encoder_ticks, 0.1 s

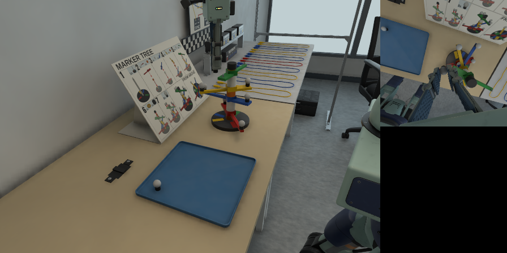R joints -10 29 -33 97 18 60 -72, 512 -131 260, 0 0 -100, 69 -73 0, 19. Torso joints 415. Base. Camera 97 516 491, 54 -66 -51, -79 -61 -5
1940,2378,1674,3151,2250,2725,1223,19,415,0,0,2048

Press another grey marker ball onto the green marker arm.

1975,2388,1663,3124,2258,2748,1149,11,415,0,0,2048
